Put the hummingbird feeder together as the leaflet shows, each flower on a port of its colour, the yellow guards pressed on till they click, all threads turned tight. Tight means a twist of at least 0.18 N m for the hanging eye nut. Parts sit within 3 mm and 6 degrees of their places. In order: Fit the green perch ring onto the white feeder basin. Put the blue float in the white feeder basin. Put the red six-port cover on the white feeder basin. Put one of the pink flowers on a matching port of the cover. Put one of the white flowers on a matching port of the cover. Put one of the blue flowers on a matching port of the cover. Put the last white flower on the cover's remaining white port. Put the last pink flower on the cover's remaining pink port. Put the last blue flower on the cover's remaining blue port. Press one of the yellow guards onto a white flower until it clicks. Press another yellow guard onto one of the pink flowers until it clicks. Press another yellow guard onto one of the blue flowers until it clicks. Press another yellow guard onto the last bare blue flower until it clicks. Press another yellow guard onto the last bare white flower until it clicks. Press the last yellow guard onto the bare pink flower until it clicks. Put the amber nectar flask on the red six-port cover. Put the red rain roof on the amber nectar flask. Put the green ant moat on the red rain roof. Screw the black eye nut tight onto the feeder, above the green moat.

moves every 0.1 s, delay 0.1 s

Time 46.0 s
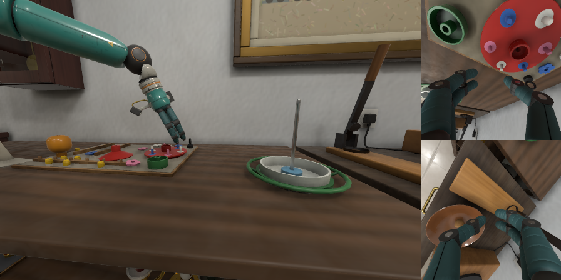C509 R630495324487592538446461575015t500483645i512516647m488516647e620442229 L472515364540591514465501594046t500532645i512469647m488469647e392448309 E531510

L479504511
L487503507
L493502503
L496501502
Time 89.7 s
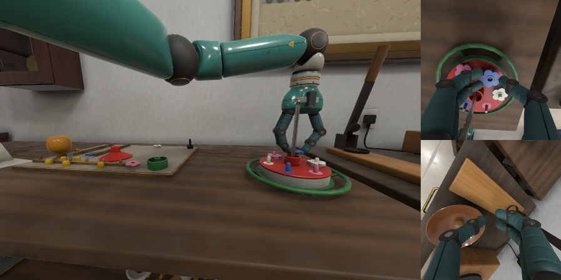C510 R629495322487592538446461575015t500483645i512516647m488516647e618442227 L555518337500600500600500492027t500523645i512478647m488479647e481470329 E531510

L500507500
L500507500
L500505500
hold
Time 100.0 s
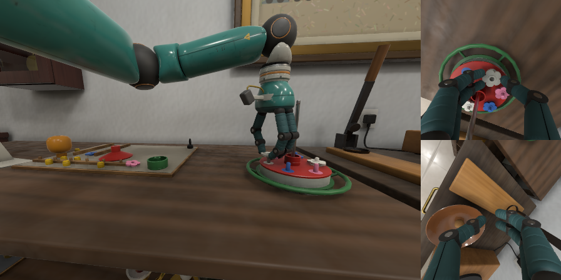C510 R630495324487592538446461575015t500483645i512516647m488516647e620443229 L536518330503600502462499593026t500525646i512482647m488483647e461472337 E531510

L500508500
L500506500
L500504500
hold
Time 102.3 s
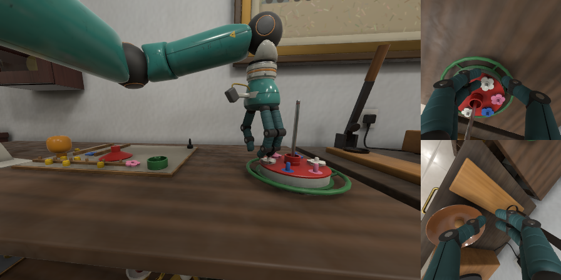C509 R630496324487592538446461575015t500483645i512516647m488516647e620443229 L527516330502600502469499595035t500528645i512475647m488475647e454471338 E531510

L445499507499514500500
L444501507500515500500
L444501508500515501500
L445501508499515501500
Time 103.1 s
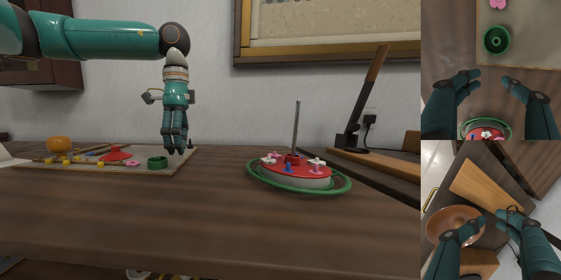C510 R630496324487592538446461575015t500483645i512516647m488516647e620443229 L479517337502600500513499599035t500527645i512475647m488474646e407460325 E531510

L448504507499513500500
L452504507500512500500
L460503506500511500500
L469502505500509500500
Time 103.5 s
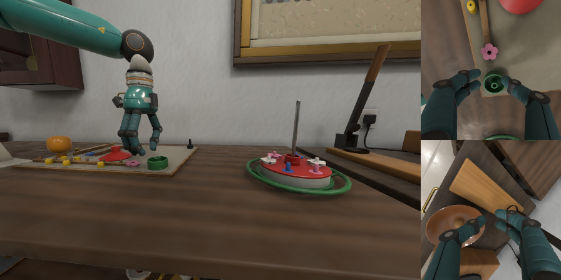C509 R630496324487592538446461575015t500483645i512516647m488516647e620443229 L457519340501600500532500595035t500527645i512475647m488474646e392447308 E531510

L479502503500506501500
L486501502500503501500
L492501501500502500500
L496500501
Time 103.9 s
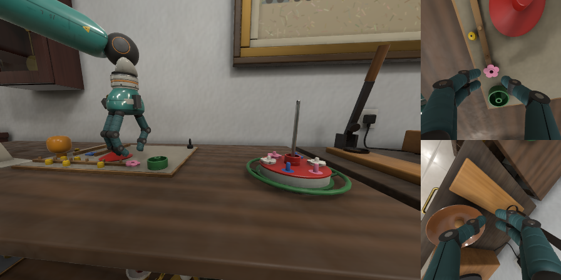C510 R630496324487592538446461575015t500483645i512516647m488516647e620443229 L448519342501600499539500592035t500527645i512475647m488474646e389441301 E531510

hold
hold
hold
L502505500501501506500
L504510500501501512500
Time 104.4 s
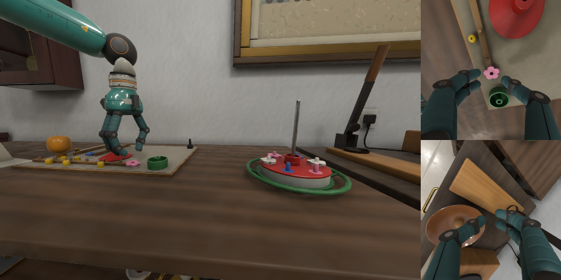C510 R630496324487592538446461575015t500483645i512516647m488516647e620443229 L448520342501600500540500592035t500527645i512475647m488474646e388441300 E531510

L505514501502501513500
L504516501502501511500
L502514500501501507500
L500511500
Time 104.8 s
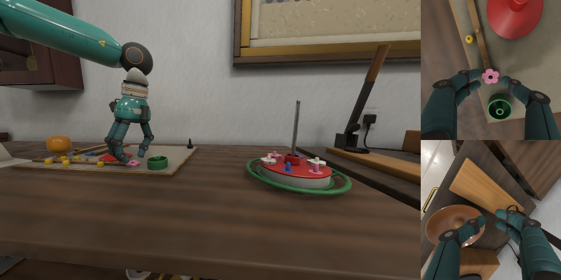C510 R630496324487592538446461575015t500483645i512516647m488516647e620443229 L449525342484599502541505591035t500527645i512474647m488474646e392450310 E531510

L499508500
L500504500
L500504499
hold
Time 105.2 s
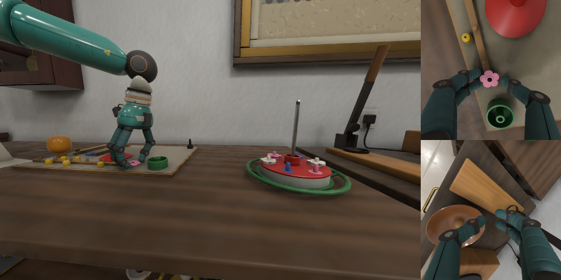C509 R630496324487592538446461575015t500483645i512516647m488516647e620443229 L449528342482598503541505591034t500526645i512474647m488474646e393452312 E531510

hold
L499502498t500496501i500505500m500505500
hold
L499502498i500505500
Lt500494500i500505500m500505500
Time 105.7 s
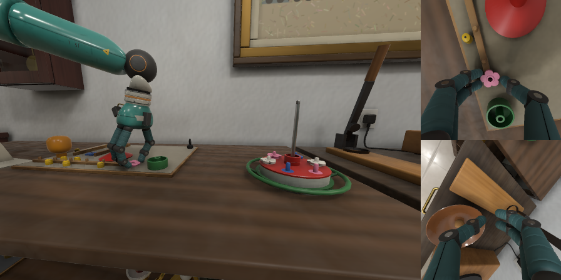C509 R630496324487592538446461575015t500483645i512516647m488516647e620443229 L449528342482598503541504591029t500525646i512478647m488478646e393451311 E531510

Lt500494499i500505500
Lt500498499i500501500m500500501
Lt500496498i500502499m500501499
Lm500502499
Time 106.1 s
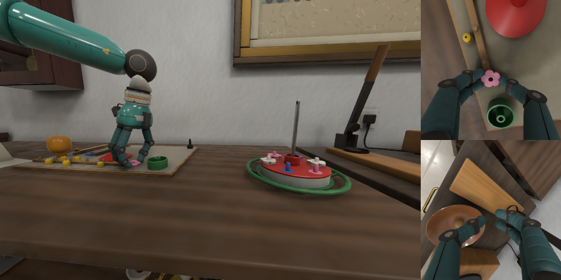C509 R630496324487592538446461575015t500483645i512516647m488516647e620443229 L449528342482598503541504591027t500524646i512480647m488479647e393451311 E531510

Lt500496499
L500501499
L500494499
L502487499499502500500
L511479498500508499500
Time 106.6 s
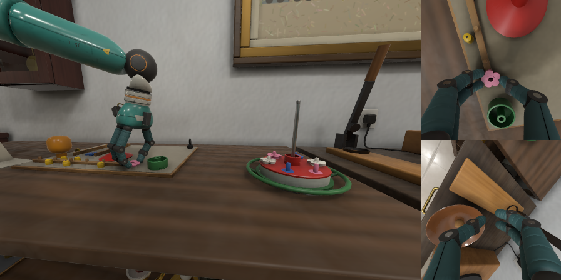C509 R630496324487592538446461575015t500483645i512516647m488516647e620443229 L449527342482598502541505591026t500523645i512480647m488480647e393451311 E531510

L523475496499516498500
L533475494498523497500
L540477492499527497500e518511520
L544482489499529497500
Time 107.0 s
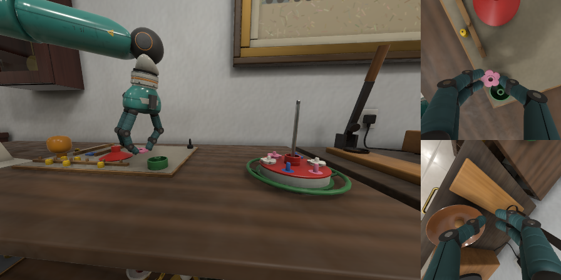C509 R630495324487592538446461575015t500483645i512516647m488516647e620443229 L458517340486599505560505580026t500523645i512480647m488480647e396453314 E531510

L547486487498531498500
L547491485498530498500
L546493484498530498500
L545496481498530499500
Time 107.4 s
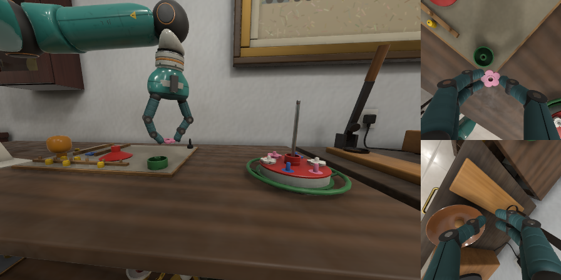C509 R630495324487592538446461575015t500483645i512516647m488516647e620442229 L478510335492599508589504546026t500523645i512480647m488480647e409460326 E531510

L544497480498530499500e543513520
L544498479498531499500e542503516
L542499478498531499500e542499512
L541500477498531499500e544501509
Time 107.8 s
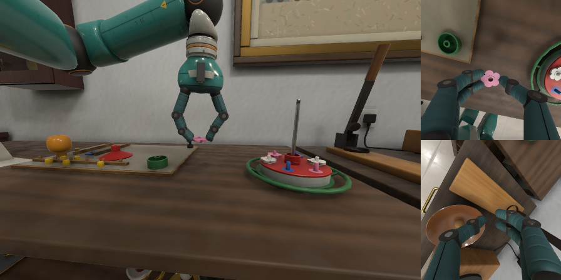C510 R630495324487592538446461575015t500483645i512516647m488516647e620443229 L498508326497600508600503501026t500523645i512480647m488480647e427464335 E531510

L540501477498530499500e542496506
L540501478498530499500e542497504
L538501478498530500500e540502503
L536502480498530500500
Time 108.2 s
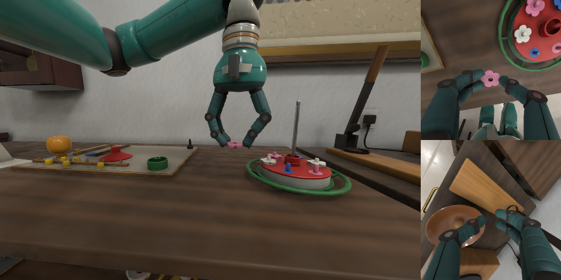C510 R629495322487592538446461575015t500483645i512516647m488516647e618442227 L514508314500600506590502456026t500523645i512480647m488480647e445464336 E531510

L535502481498530500500
L534502483498531500500
L532502485498531500500e533497494
L530503489499530500500e529490493
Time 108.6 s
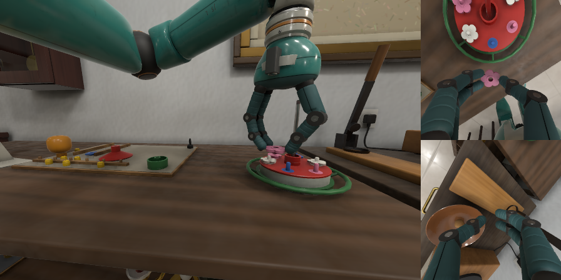C510 R630495324487592538446461575015t500483645i512516647m488516647e620442229 L531510307501600503561502420026t500523645i512480647m488480647e464466337 E531510

L528503492499530500500e526494493
L526504496499531501500
L524505501499531501500
L520506507500530500500
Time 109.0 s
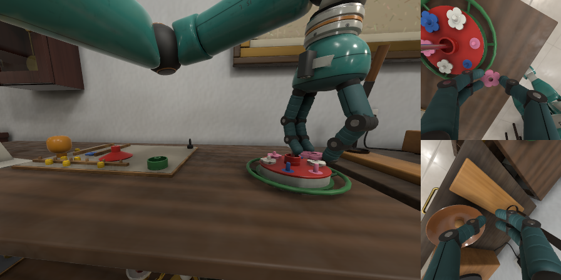C509 R630496324487592538446461575015t500483645i512516647m488516647e620443229 L544511303500600501519501402026t500523645i512480647m488480647e476464334 E531510

L516506512500530500500
L513506516500530500500
L511506518500528500500
L508506518500524500500
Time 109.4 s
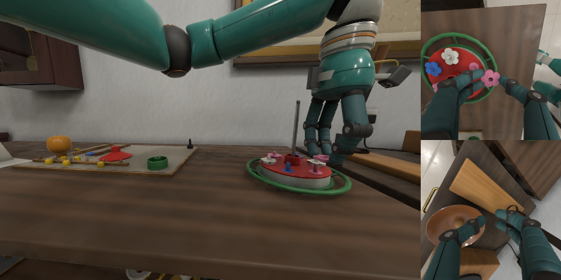C509 R630496324487592538446461575015t500483645i512516647m488516647e620443229 L551514308499600501474500403026t500523645i512480647m488480647e481466332 E531510

L505505516500519500500
L503503512500513500500
L502502508500508500500
L501501504500505500500
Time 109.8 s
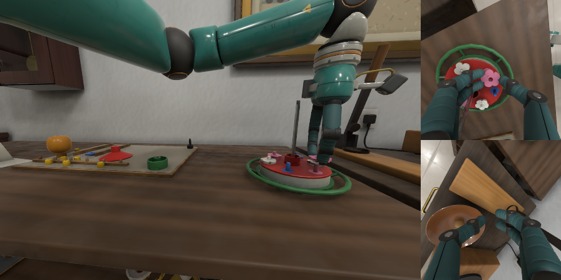C510 R630496324487592538446461575015t500483645i512516647m488516647e620443229 L554516315499600500448500415026t500523645i512480647m488480647e482467332 E531510

L501501502
hold
L500500500
hold
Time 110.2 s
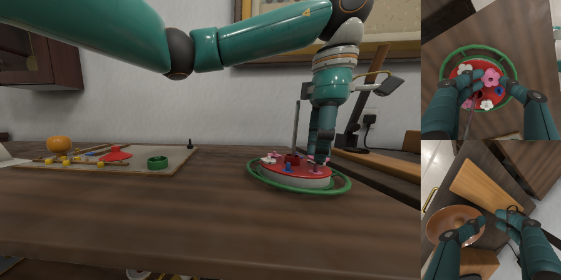C510 R630496324487592538446461575015t500483645i512516647m488516647e620443229 L554516316499600501444500417026t500523645i512480647m488480647e482468332 E531510

hold
L500501500501501500500
L499503500501501501500
L499503500
L500503500
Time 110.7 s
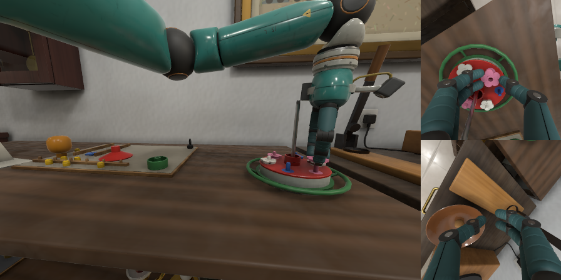C510 R630496324487592538446461575015t500483645i512516647m488516647e620443229 L554517316498600501443500418026t500523645i512480647m488480647e482468332 E531510

L500503500
L500503500
L500503500
L500505500
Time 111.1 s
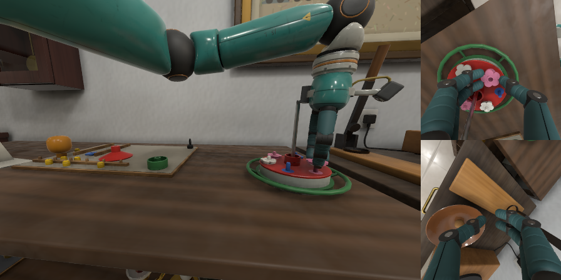C510 R630496324487592538446461575015t500483645i512516647m488516647e620443229 L554518316498600501443500418026t500523645i512480647m488480647e482468332 E531510

L500507500
L500508500
L500506500
L500504500
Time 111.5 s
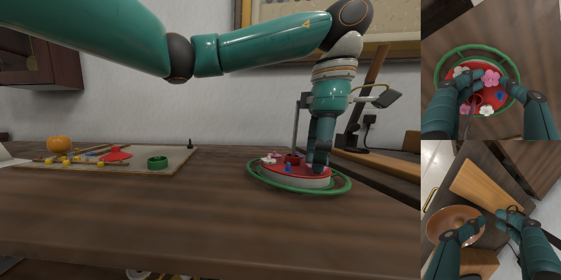C510 R630496324487592538446461575015t500483645i512516647m488516647e620443229 L554521316498600501443500418026t500523645i512480647m488480647e482470332 E531510

L500502500
hold
hold
Lt500499500i500501500m500501500
Lt500499500i500501500m500501500
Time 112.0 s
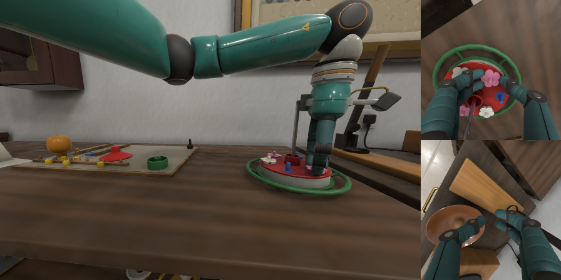C510 R630496324487592538446461575015t500483645i512516647m488516647e620443229 L554522316498600501443500418026t500523645i512480647m488480647e482470332 E531510

Lt500501500i500498500m500498500
Lt500503500i500497500m500497500
hold
Li500497500m500498500
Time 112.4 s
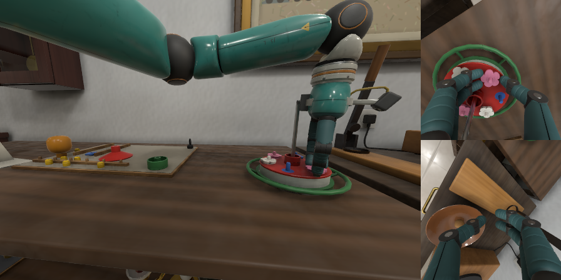C510 R630496324487592538446461575015t500483645i512516647m488516647e620443229 L554522316498600501443500418030t500525646i512478647m488477647e482470332 E531510

Lt500500499
Lt500499500m500499500
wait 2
L500493498500499500500t500501500i500499500m500499500
L499485495500497500500
L495480486500492500500m500499500
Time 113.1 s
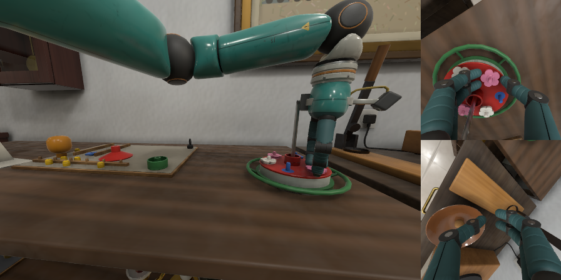C510 R630496324487592538446461575015t500483645i512516647m488516647e620443229 L554521316498600501444500417032t500525646i512476647m488476647e482470332 E531510

L489479478500485500500
L478481480500478500500
L467484489500472500500
L459489501500470500500
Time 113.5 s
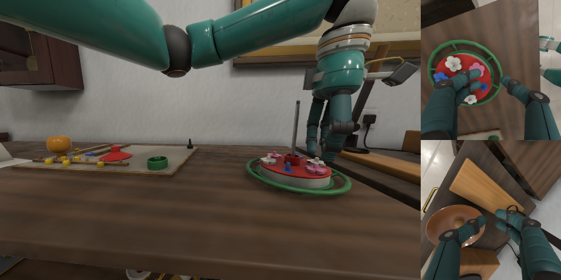C509 R630496324487592538446461575015t500483645i512516647m488516647e620443229 L549512308498600501462501407034t500526646i512475647m488475647e479466332 E531510

L454492509499469501500
L451494515499469501500e450492509
L450495518500469501500
L450496520500469500500
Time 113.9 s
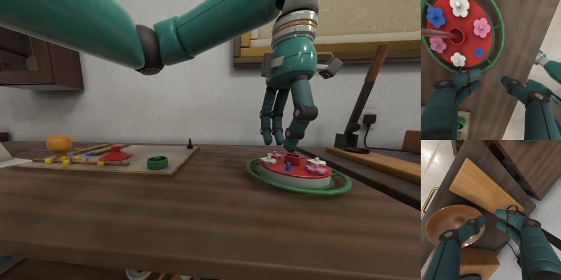C510 R630496324487592538446461575015t500483645i512516647m488516647e620443229 L529508311498600500507500400034t500526646i512475647m488475647e461463337 E531510

L449497521500470500500
L448498522500470501500
L448498522500469501500
L449498522500469501500e443486481
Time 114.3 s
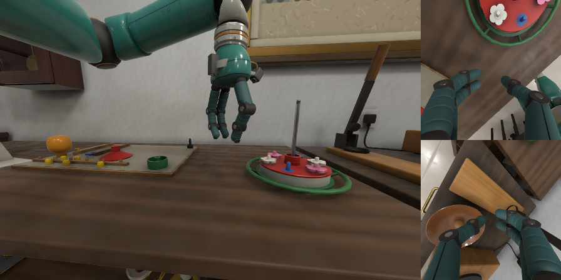C510 R630495324487592538446461575015t500483645i512516647m488516647e620442229 L507506320499600500551500414034t500526646i512475647m488475647e435460336 E531510

L448499523500470501500
L448501523500470500500
L447502523500469500500
L447502524500470501500
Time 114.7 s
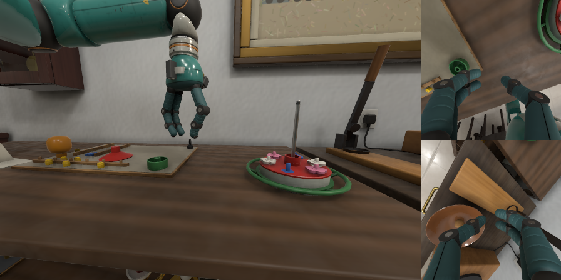C510 R629495322487592538446461575015t500483645i512516647m488516647e618442227 L483506329500600499584500446034t500526646i512475647m488475647e408454324 E531510

L447503524500470501500
L448504523500470500500
L447505524501469500500
L447506524501470501500
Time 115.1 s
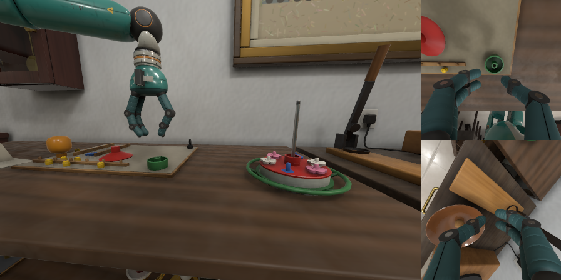C510 R629495322487592538446461575015t500483645i512516647m488516647e618442227 L460507339500600498599500489034t500526646i512475647m488475647e392447309 E531510

L447507524500470501500
L447508524500469501500e489492479
L447509524500470500500e492495484
L447510524501470500500e494496488
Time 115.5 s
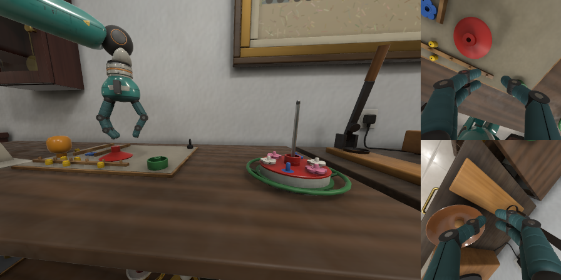C510 R629495322487592538446461575015t500483645i512516647m488516647e618442227 L436510350500600498594500535034t500526646i512475647m488475647e385441297 E531510

L447511524501470501500
L449512523501471501500
L453511521500473501500
L461509517500478501500
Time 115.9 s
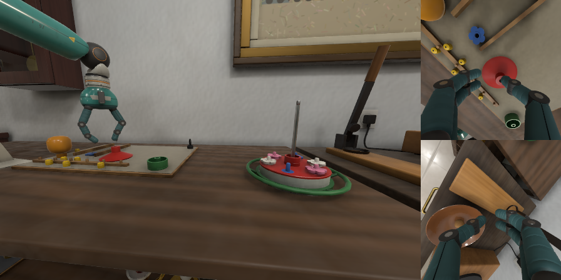C510 R629495322487592538446461575015t500483645i512516647m488516647e618442227 L413515360501600499569500572034t500526646i512475647m488475647e383440294 E531510

L470508513501483501500
L480505509501489501500
L488503506500493500500
L494502503500496500500
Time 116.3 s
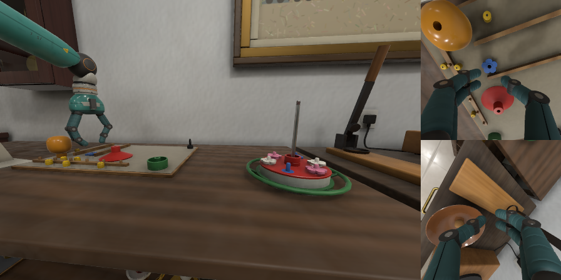C510 R629495322487592538446461575015t500483645i512516647m488516647e618442227 L400518366501600499547500588034t500526646i512475647m488475647e384441296 E531510

L497501501
L499500501
hold
hold
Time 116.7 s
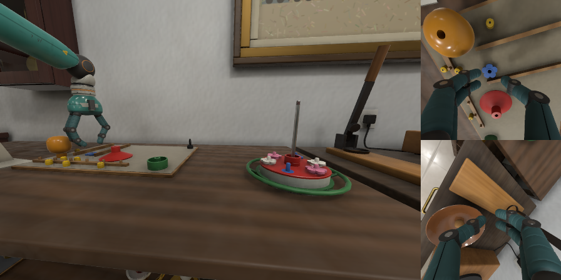C510 R629495322487592538446461575015t500483645i512516647m488516647e618442227 L398519367501600499544500590034t500526646i512475647m488475647e384441296 E531510

hold
L499507499
L498515498500501500500
L499518498
L499517499
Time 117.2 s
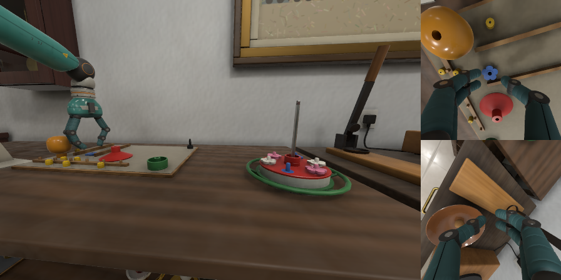C510 R629495322487592538446461575015t500483645i512516647m488516647e618442227 L397522367501600499545500589034t500526646i512475647m488475647e384442297 E531510

L499513500
L500509500
L500505500
L500504499
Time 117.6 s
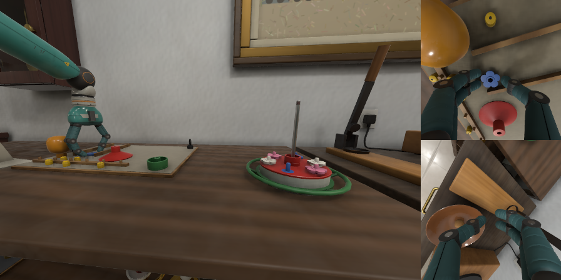C510 R629495322487592538446461575015t500483645i512516647m488516647e618442227 L397528367501600499545500589034t500526645i512475647m488475647e385443298 E531510

hold
Li500499500
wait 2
L500502500t500495500i500504500m500505500
L501501500
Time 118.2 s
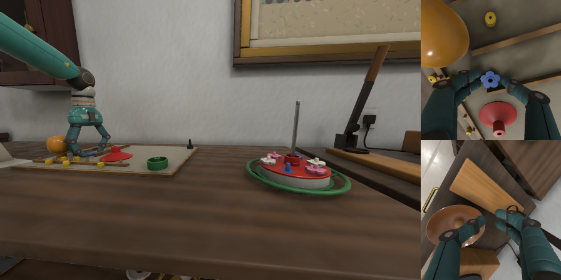C510 R629495322487592538446461575015t500483645i512516647m488516647e618442227 L397528367501600500545500589034t500526645i512475646m488475647e385443298 E531510

Li500505500m500505500
L500501499t500495500i500505500m500505500
Lt500501500i500505500m500501500
Lt500501500i500505500
